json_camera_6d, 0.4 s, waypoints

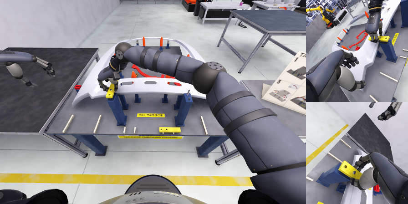R -216 -67 575, -2 57 82, -100 -3 -1, 25, tips 15 26 125, 23 66 125, 6 66 126, -10 43 56, -22 42 51. L -439 -89 444, 5 59 81, -57 68 -46, 52, tips 15 -13 124, 21 -80 126, 4 -81 125, -12 -81 122, -27 -83 109. Base. Head 0 50. Camera 685, 0 -64 -77
{"right": {"position": [-0.216, -0.067, 0.575], "rotation": [-0.020, 0.825, -0.565, -1.000, -0.028, -0.006], "gripper": 0.025, "thumb": [0.015, 0.026, 0.125], "index": [0.023, 0.066, 0.125], "middle": [0.006, 0.066, 0.126], "ring": [-0.010, 0.043, 0.056], "little": [-0.022, 0.042, 0.051]}, "left": {"position": [-0.439, -0.089, 0.444], "rotation": [0.818, 0.442, -0.368, -0.573, 0.679, -0.459], "gripper": 0.052, "thumb": [0.015, -0.013, 0.124], "index": [0.021, -0.080, 0.126], "middle": [0.004, -0.081, 0.125], "ring": [-0.012, -0.081, 0.122], "little": [-0.027, -0.083, 0.109]}, "base": [0.000, 0.000, 0.000], "head": [0.001, 0.874]}

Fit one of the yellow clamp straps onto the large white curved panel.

{"right": {"position": [-0.216, -0.057, 0.587], "rotation": [-0.020, 0.825, -0.564, -1.000, -0.029, -0.007], "gripper": 0.010, "thumb": [0.017, 0.044, 0.120], "index": [0.023, 0.058, 0.123], "middle": [0.006, 0.057, 0.122], "ring": [-0.010, 0.044, 0.056], "little": [-0.022, 0.042, 0.051]}, "left": {"position": [-0.440, -0.090, 0.444], "rotation": [0.818, 0.442, -0.368, -0.574, 0.679, -0.459], "gripper": 0.053, "thumb": [0.015, -0.014, 0.124], "index": [0.021, -0.080, 0.125], "middle": [0.004, -0.082, 0.125], "ring": [-0.012, -0.083, 0.122], "little": [-0.027, -0.083, 0.109]}, "base": [0.000, 0.000, 0.000], "head": [0.001, 0.874]}
